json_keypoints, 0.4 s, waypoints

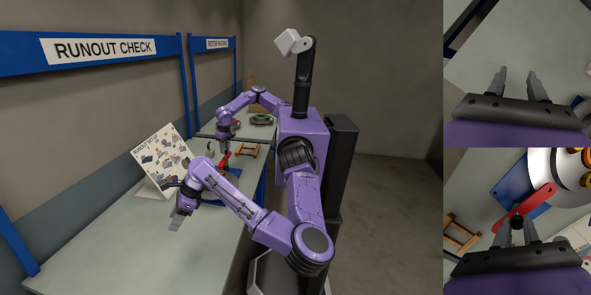R 406 -167 1001, 0 0 -100, 59 81 0, 27. L 449 424 1036, 46 18 -87, 37 -93 1, 44. Base. Camera 160 901 1551, 22 -87 -43, -97 -22 -4
{"right": {"points": [405.6, -167.1, 1121.1, 391.8, -185.7, 1001.1, 419.3, -147.8, 1001.2]}, "left": {"points": [392.9, 402.7, 1140.2, 460.4, 394.2, 1036.3, 436.9, 453.8, 1035.9]}, "base": [0.0, 0.0, 0.000]}

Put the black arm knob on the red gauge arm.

{"right": {"points": [404.7, -167.1, 1099.7, 392.1, -180.3, 979.7, 417.3, -153.3, 979.8]}, "left": {"points": [392.7, 402.5, 1140.3, 460.3, 394.1, 1036.5, 436.7, 453.6, 1036.1]}}
